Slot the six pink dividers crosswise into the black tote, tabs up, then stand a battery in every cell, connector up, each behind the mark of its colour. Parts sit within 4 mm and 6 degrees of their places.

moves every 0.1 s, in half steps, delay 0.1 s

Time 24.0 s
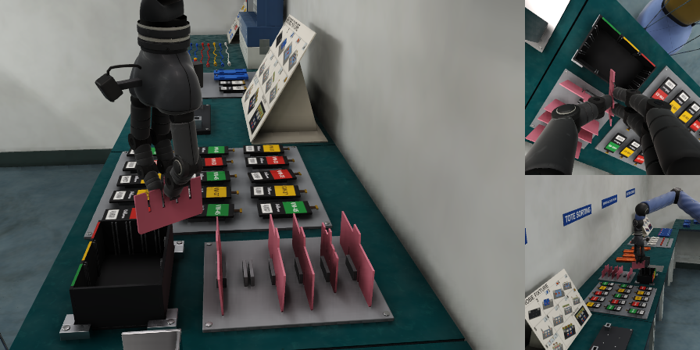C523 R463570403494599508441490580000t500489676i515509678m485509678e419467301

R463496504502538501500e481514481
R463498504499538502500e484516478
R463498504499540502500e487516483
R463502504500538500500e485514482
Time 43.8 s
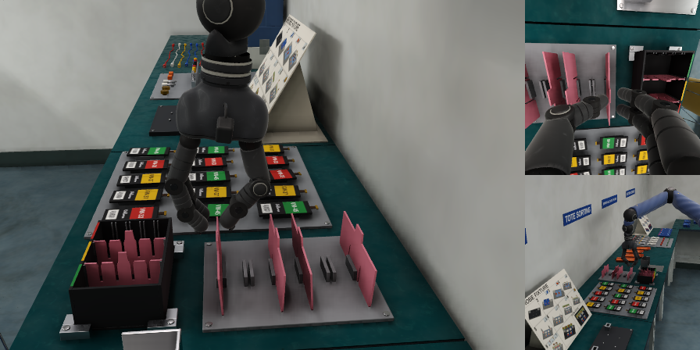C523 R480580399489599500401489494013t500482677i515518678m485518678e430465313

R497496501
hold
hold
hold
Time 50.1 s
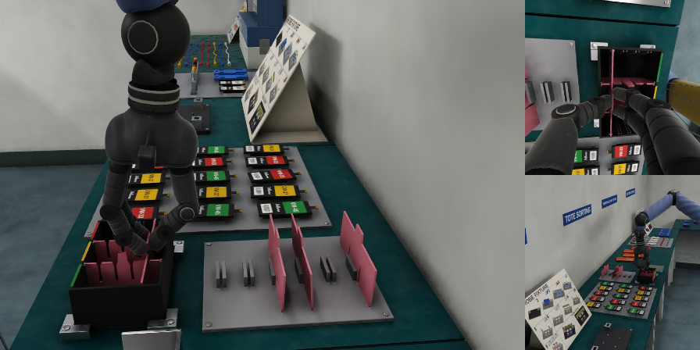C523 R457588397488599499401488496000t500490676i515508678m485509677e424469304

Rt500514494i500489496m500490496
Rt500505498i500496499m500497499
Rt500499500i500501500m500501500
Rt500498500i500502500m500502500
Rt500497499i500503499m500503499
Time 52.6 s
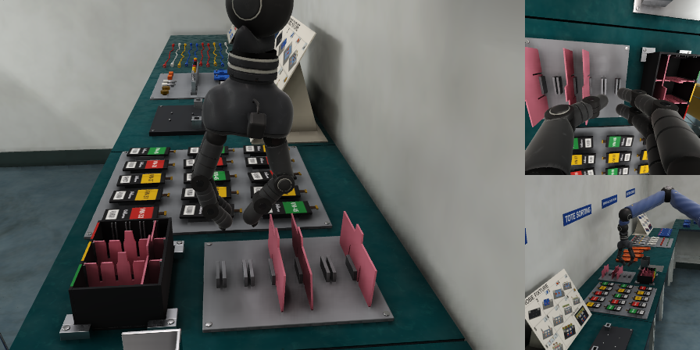C523 R492580400488599499401488493014t500481677i515517678m485517678e436462321

R540498505
hold
hold
hold
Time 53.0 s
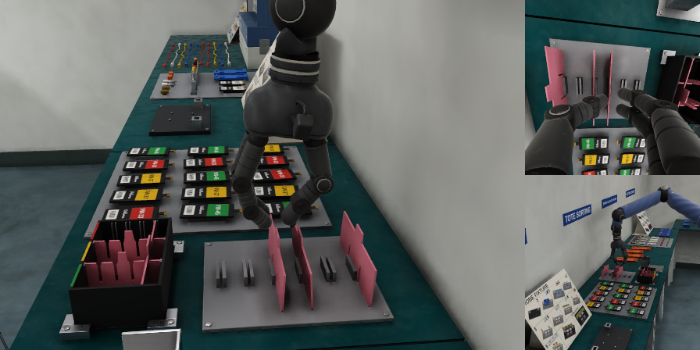C523 R500580400489599499401489491014t500481677i515517678m485517678e438462324

hold
R499498502500500500500
hold
hold
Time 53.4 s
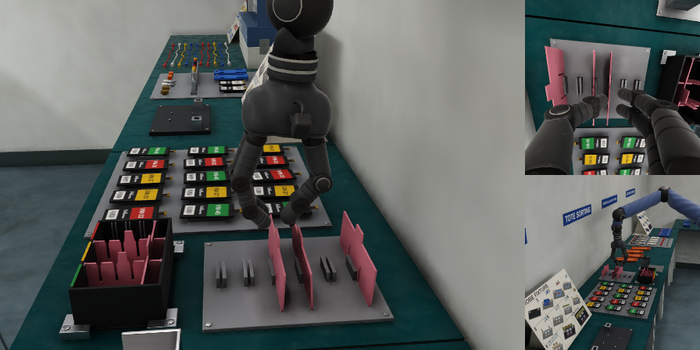C523 R500580401490599499401490491014t500481677i515517678m485517678e438462324

hold
R501512503
R503528503500502500500
R501534503
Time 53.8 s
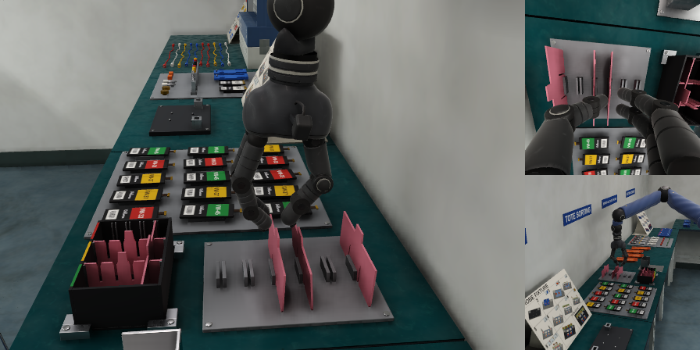C523 R500582401490599499401490491014t500481677i515517678m485517678e439463325

R499530502
R497514501
R496502501
hold
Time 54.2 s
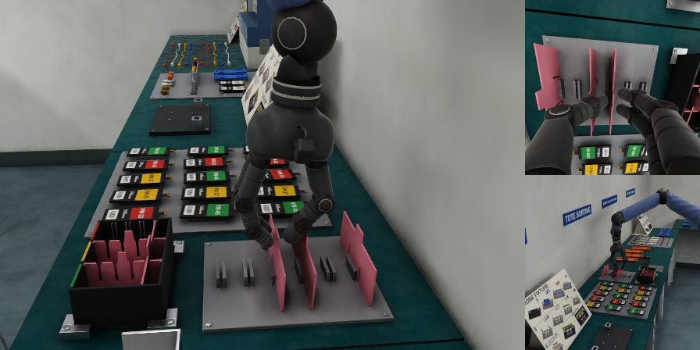C523 R500588401489599499401489492014t500481677i515517678m485517678e440465325

hold
Rt500504500i500496500m500496500
Rt500505500i500495500m500495500
Rt500505500i500495500m500495500
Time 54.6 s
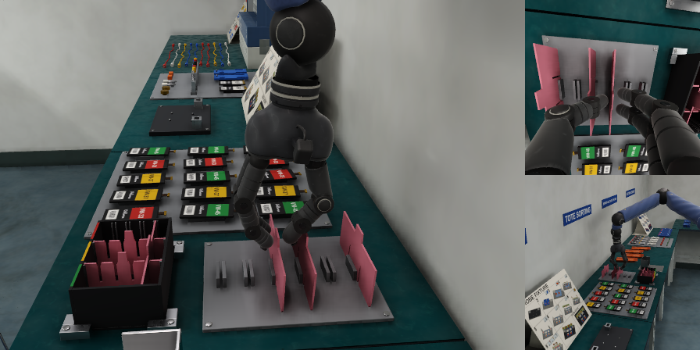C523 R500588401490599499401490492012t500482677i515517678m485517678e440465325

Rt500505500i500495500m500495500
Rt500505500i500495500m500495500
Rt500505500i500495500m500495500
Rt500504498i500497498m500497498
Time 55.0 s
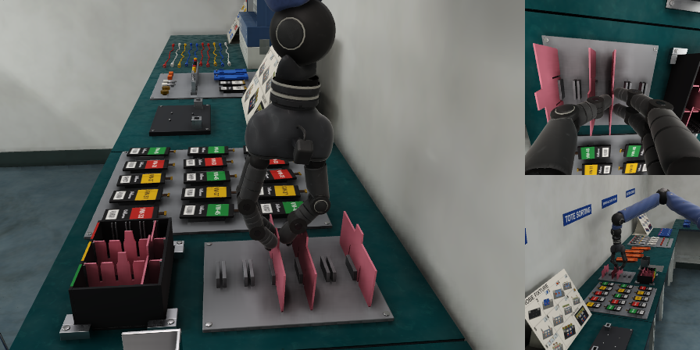C523 R500588401490599499401490492000t500488677i515511678m485511678e440466325

Rt500510494i500492496m500492496
Rt500517490i500487493m500487493
Rt500518491i500487494m500487494
R497490501i500487494m500487494
R497458501
R495424502e486468497
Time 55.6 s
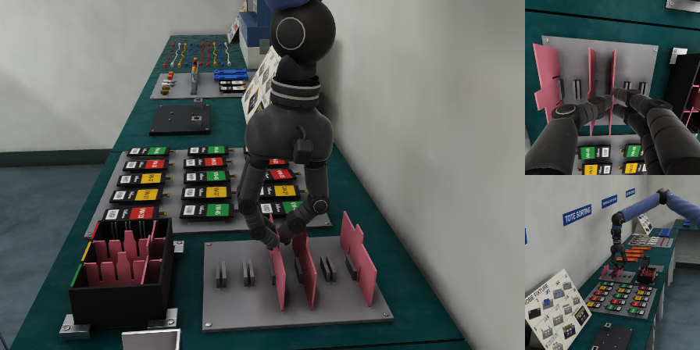C523 R500587401489599499401489492000t500490676i515509677m485509677e440465325

R480404502e475458492
R458408498e469464481
R429442493e464486462
R402478490e460504449
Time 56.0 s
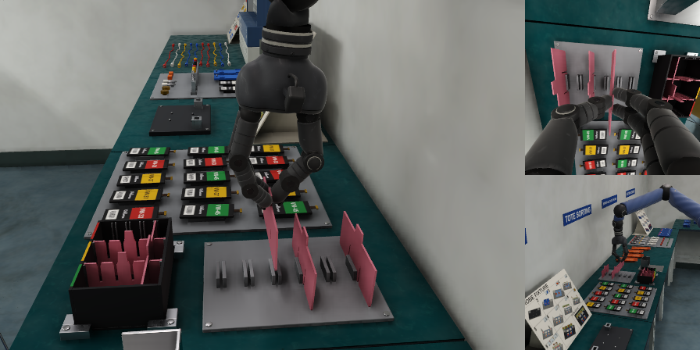C523 R495569400490600500401490492000t500490676i515509677m485509677e432457319

R389500490e460516444
R387504489e460520444
R387504491e461522447
R387504491e460524449
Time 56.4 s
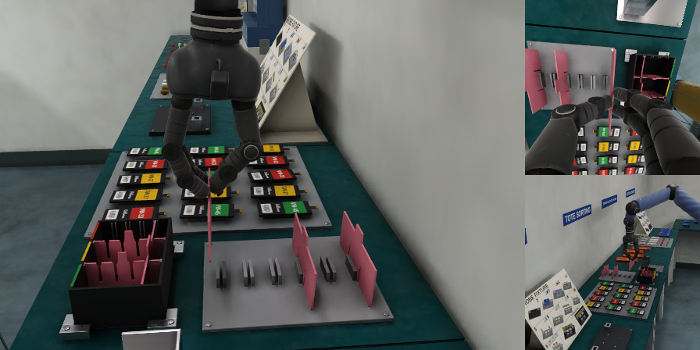C523 R472568398491600499401491492000t500490676i515509677m485509677e423460307

R397504492e465524454
R413502494e471522462
R448502497e483518475
R479500499e494508492
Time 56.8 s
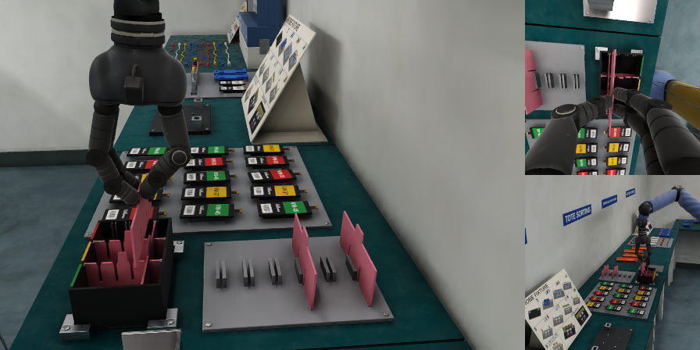C523 R454569396491600499401491492000t500490676i515509677m485509677e417463301

hold
hold
R497498501
hold
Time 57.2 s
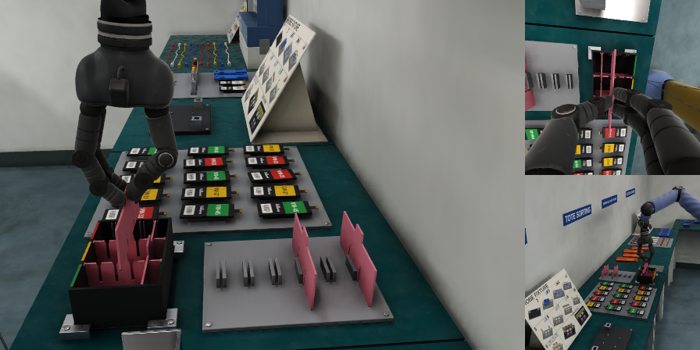C523 R452570396490599499401490492000t500490676i515509677m485509677e417463301

hold
R497500501
R499504502502500501500
R499508502504500499500
R498510499504500499500
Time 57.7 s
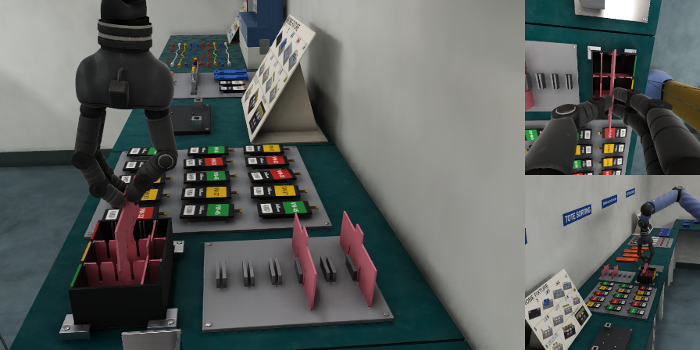C523 R452570396489599500401489492000t500490676i515509677m485509677e417464300

R498508499504500499500
R499508502504500499500
R497508503
R497508501503500499500
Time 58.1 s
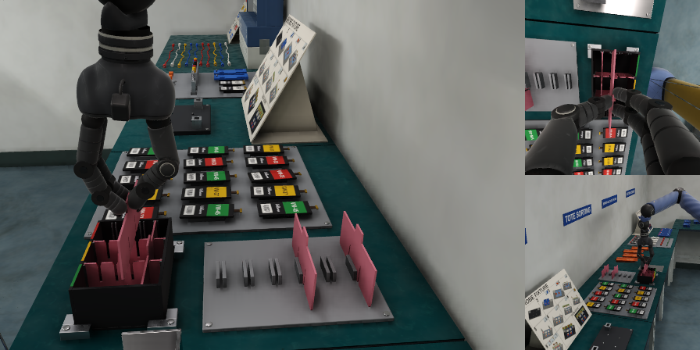C523 R452573396490599503401490492000t500490676i515509677m485509677e415467298

R497508501
R499506497
R498502493
R498502495498500499500
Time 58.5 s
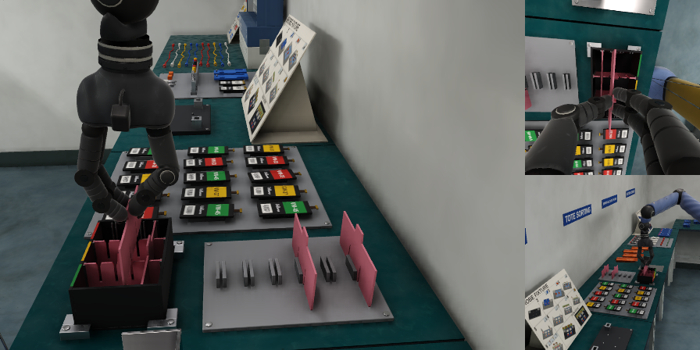C523 R452575396490599504401490491000t500490676i515509677m485509677e415469296

R497504501496500501500
R497496501498500499500
hold
hold
